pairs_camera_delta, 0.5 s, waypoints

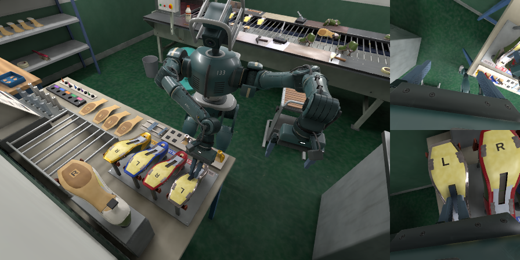R -4 174 763, -29 90 32, -85 -40 34, 12. L 296 91 605, -3 69 72, -94 -27 22, 110. Base. Camera 1620, 3 -69 -72

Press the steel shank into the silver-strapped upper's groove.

R: position x=-4 y=+10 z=+3 rotation rx=+0.2 ry=-0.1 rz=+0.2 grip=-12 | L: position x=+0 y=+0 z=+0 | base forward=+0 left=+0 turn_left=+0.0
